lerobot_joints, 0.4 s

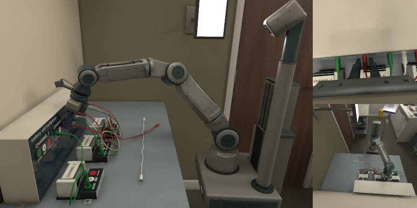R joints 2 36 29 62 -26 62 21, 737 145 162, 43 3 -90, 8 -100 1, 20. Torso joints 368. Base. Camera 344 945 530, 4 -95 -32, -100 -5 2
{"j1.pos": 1.8, "j2.pos": 36.5, "j3.pos": 28.7, "j4.pos": 61.5, "j5.pos": -26.1, "j6.pos": 61.8, "j7.pos": 21.1, "grip.pos": 19, "t1.pos": 368.0, "forward.pos": 0.0, "left.pos": 0.0, "turn_left.pos": 0.0}

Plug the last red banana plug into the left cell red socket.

{"j1.pos": 3.4, "j2.pos": 33.8, "j3.pos": 30.1, "j4.pos": 62.2, "j5.pos": -23.9, "j6.pos": 65.4, "j7.pos": 18.4, "grip.pos": 19, "t1.pos": 368.1, "forward.pos": 0.1, "left.pos": 0.0, "turn_left.pos": 0.0}
